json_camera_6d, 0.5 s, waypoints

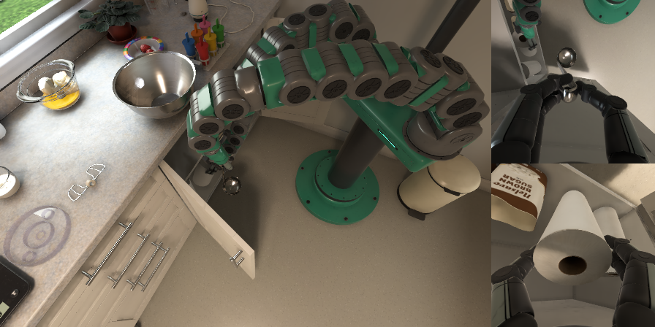R -199 1 1367, -55 41 73, 2 88 -48, 90, tips 0 -55 146, 12 51 147, -12 52 147. L -78 10 866, 16 40 90, 79 49 -36, 0, tips 0 9 144, 12 -8 145, -12 -8 146. Camera 1395, -4 -50 -87
{"right": {"position": [-0.199, 0.001, 1.367], "rotation": [0.834, 0.245, 0.495, 0.024, 0.880, -0.475], "gripper": 0.090, "thumb": [0.000, -0.055, 0.146], "index": [0.012, 0.051, 0.147], "middle": [-0.012, 0.052, 0.147]}, "left": {"position": [-0.078, 0.010, 0.866], "rotation": [0.591, -0.772, 0.234, 0.790, 0.495, -0.361], "gripper": 0.000, "thumb": [0.000, 0.009, 0.144], "index": [0.012, -0.008, 0.145], "middle": [-0.012, -0.008, 0.146]}}

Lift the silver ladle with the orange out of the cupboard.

{"right": {"position": [-0.194, 0.004, 1.370], "rotation": [0.857, 0.224, 0.465, 0.024, 0.883, -0.469], "gripper": 0.074, "thumb": [0.000, -0.043, 0.146], "index": [0.012, 0.042, 0.147], "middle": [-0.012, 0.043, 0.147]}, "left": {"position": [-0.078, 0.009, 0.866], "rotation": [0.591, -0.773, 0.233, 0.790, 0.495, -0.360], "gripper": 0.000, "thumb": [0.000, 0.000, 0.140], "index": [0.012, -0.001, 0.142], "middle": [-0.012, -0.004, 0.144]}}
